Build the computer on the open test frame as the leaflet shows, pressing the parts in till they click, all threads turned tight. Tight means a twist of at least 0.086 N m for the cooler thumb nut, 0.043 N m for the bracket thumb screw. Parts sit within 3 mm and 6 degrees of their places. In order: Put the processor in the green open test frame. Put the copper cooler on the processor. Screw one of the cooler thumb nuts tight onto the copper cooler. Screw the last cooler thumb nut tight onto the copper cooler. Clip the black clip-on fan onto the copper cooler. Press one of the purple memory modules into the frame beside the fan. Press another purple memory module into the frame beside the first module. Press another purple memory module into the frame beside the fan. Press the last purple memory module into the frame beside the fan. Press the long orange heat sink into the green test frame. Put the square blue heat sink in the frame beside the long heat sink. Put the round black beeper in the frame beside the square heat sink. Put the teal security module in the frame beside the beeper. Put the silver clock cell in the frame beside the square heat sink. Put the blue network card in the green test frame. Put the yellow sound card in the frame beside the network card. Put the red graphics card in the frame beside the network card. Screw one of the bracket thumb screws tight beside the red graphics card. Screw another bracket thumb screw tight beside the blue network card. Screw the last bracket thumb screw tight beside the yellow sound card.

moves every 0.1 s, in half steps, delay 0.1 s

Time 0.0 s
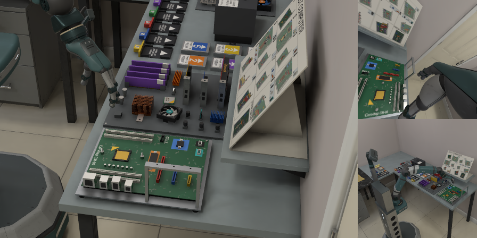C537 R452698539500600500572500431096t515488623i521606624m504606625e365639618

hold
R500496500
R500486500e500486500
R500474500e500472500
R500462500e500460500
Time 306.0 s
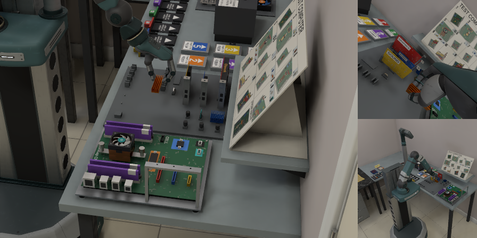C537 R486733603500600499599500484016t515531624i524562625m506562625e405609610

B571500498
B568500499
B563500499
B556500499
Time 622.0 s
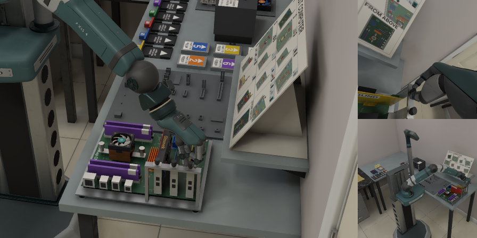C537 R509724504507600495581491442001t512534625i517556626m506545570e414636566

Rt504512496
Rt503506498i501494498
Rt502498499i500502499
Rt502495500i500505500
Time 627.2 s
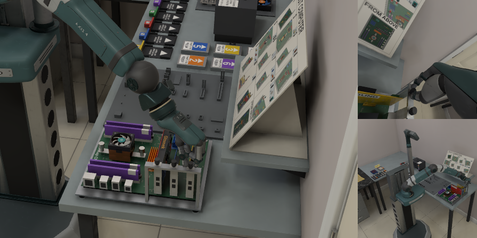C537 R509724504507600495581491442000t510535625i520555626m506544569e414636566

hold
Rt503499500i499501500
Rt502497500i499503500
Rt501495499i499504499
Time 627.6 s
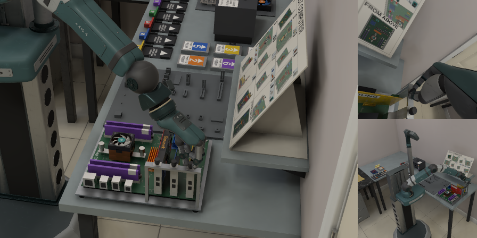C537 R509724503507600495581491442003t515533625i516558626m506544569e414636566

Rt499497499i502503499
Rt493499500i506501500
Rt489503500i510498500
Rt489506500i510495500
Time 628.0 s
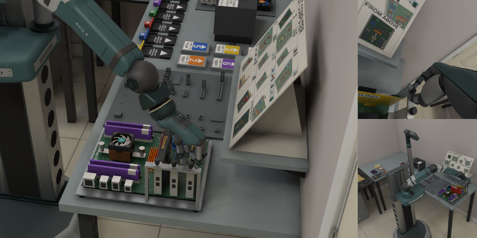C537 R509724504507600495581491442007t509530625i522560625m506544569e414636566

Rt495507500i505494500
Rt502509499i499492499
Rt509511498i495489497
Rt510510498i495489496
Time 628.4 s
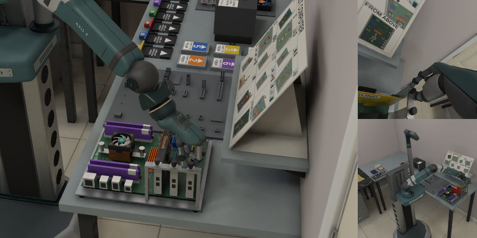C537 R509724504507600495581491442000t505538624i526553625m506544569e414636566

Rt510505500i496493498
Rt509505499
Ri496493497
Rt509507498i496492496
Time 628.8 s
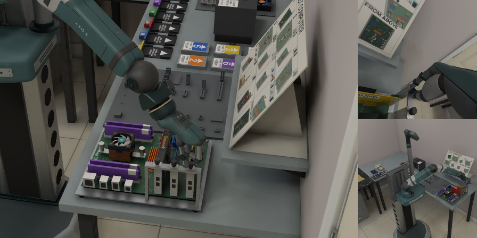C537 R509724503507600495581491442000t509537625i524553626m506544569e414636566

Rt509508497
Rt509510497i497490496
Ri497490496
Rt508511497i498489496
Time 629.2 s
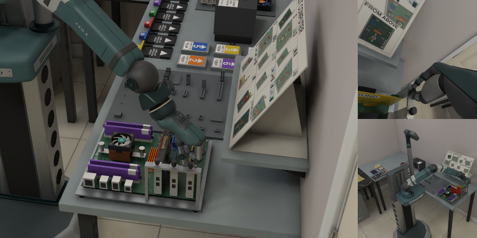C537 R509724504507600495581491442000t512535625i518556626m506544569e414636566

Rt508512496
Rt503498500i499502500
Rt502495499i499505499
Rt500495499i500504499
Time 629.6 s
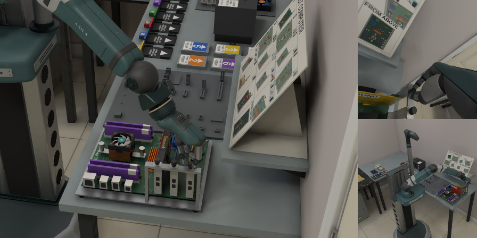C537 R509724503507600495581491442003t515533625i516558626m506544569e414636566

Rt496498500i505502500
Rt491501500i509499500
Rt489505500i511495500
Rt492507500i507494500
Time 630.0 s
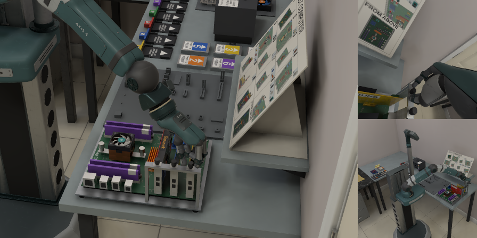C537 R509724504507600495581491442007t509530625i523560625m506544569e414636566

Rt499508500i501493499
Rt506510499i496490498
Rt510511498i494488496
Rt510506500i496493498
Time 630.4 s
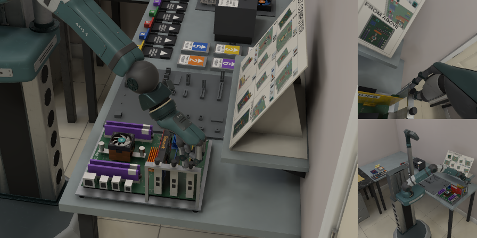C537 R509724504507600495581491442000t506538625i526552625m506544569e414636566

Rt509505499i496493497
Rt509506499i496493497
Rt510507498
Rt510508497i496492496
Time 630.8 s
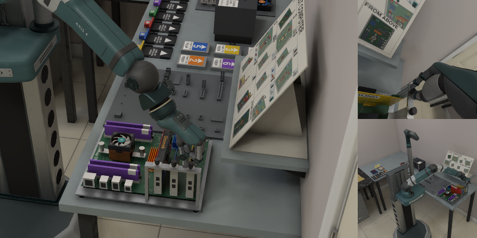C537 R509724504507600495581491442000t508536625i522554626m506544569e414636566

Rt510509497
Ri497490496
Rt509511496i498489496
hold
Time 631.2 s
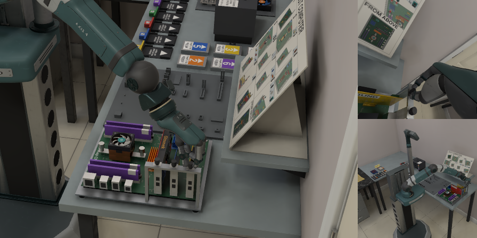C537 R509724504507600495581491442001t513534625i517556626m506544569e414636566

Rt503499500i499501500
Rt501496500i499504500
Rt501495500i500505500
Rt497497500i502503500
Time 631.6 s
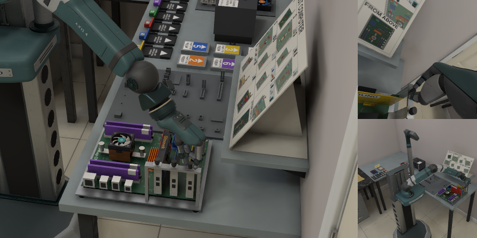C537 R509724504507600495581491442005t515531625i516559626m506544569e414636566

Rt492500500i507500500
Rt489504500i510496500
Rt490506500i510494500
Rt496507499i504493499
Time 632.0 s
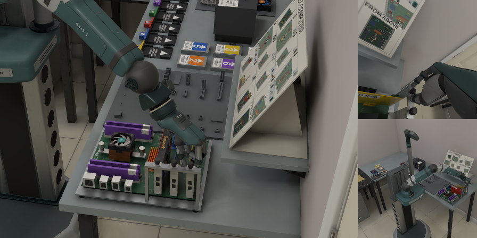C537 R509724504507600495581491442005t506531625i525558626m506544569e414636566

Rt504509499i498491498
Rt509511498i494489496
Rt511507499i495492497
hold
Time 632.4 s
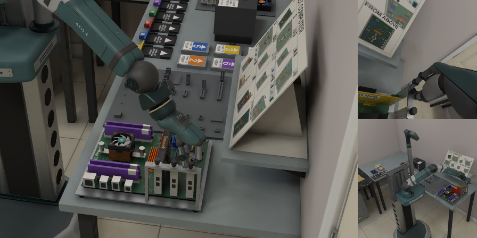C537 R509724504507600495581491442000t506538624i525552625m506544569e414636566

hold
Ri496493497
Rt509508497i496492496
Rt510509497i496491496
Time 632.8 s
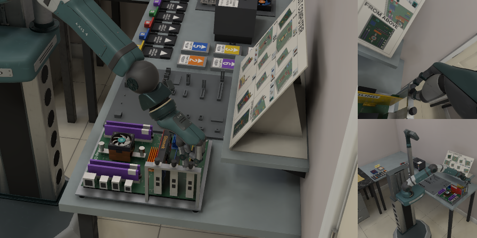C537 R509724504507600495581491442000t509536625i522554626m506544569e414636566

Ri497490496
Rt509511497i497490496
Rt508512496
Rt503500500i498500500
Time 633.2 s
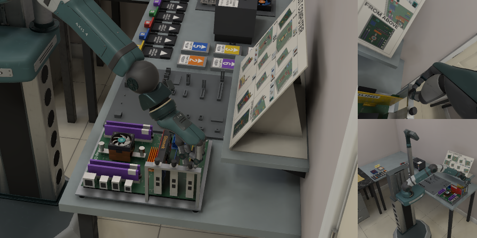C537 R509724504507600495581491442001t514534625i516556626m506544569e414636566

Rt502497500i500502500
Rt501495500i499504500
Rt499496499i501503499
Rt494499499i505502499
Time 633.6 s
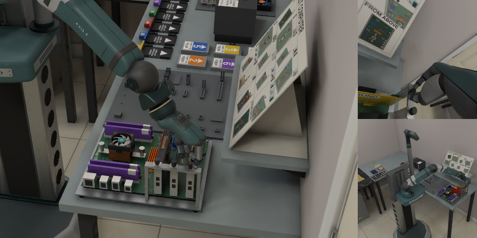C537 R509724504507600495581491442006t515530625i516559626m506544569e414636566

Rt490503500i509498500
Rt489506500i510495500
Rt494507500i507494500
Rt501508500i501493499
